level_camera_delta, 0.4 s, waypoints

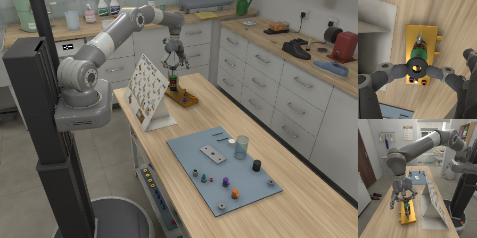R -38 753 1657, -6 100 -5, 80 8 60, 32, tips 0 -29 158, 30 94 176, 0 26 161, -30 94 176. Base. Camera 936, 0 57 82, 100 0 0

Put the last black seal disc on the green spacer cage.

R500505500502500498485t500517490i500500500m500474486r500500500 B500500500
